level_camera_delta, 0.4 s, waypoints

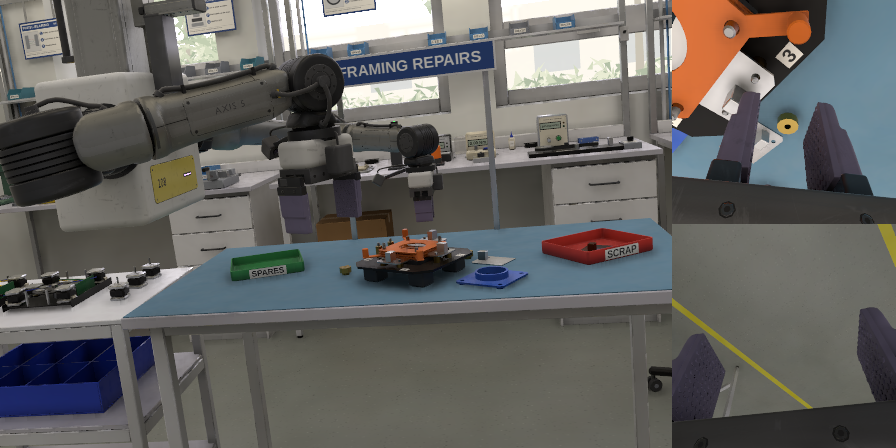R -33 155 935, 0 100 0, 63 0 78, 94. L 175 296 1640, 0 100 0, 20 0 98, 34. Base. Camera 412, -2 18 98, 99 12 0

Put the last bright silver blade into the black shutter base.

R500500500 L596538482500556500500 B500500500
